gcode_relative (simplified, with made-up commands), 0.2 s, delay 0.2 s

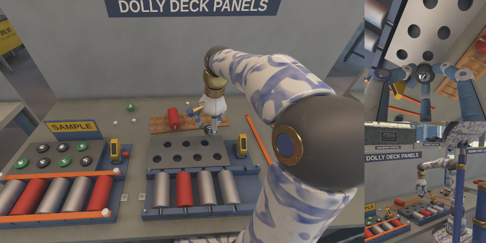R 449 29 978, -1 -1 -100, 100 4 -1, 33, tips 0 -25 146, 20 10 146, -21 14 146. Base. Camera 23 147 1418, 73 -3 -69, -5 -100 0

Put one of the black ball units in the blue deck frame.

G91 G1 X0.5 Y54.7 Z-13.3 A0.0 B0.0 C0.0 S18.1
M100 (middle) -0.5 -1.2 0.0
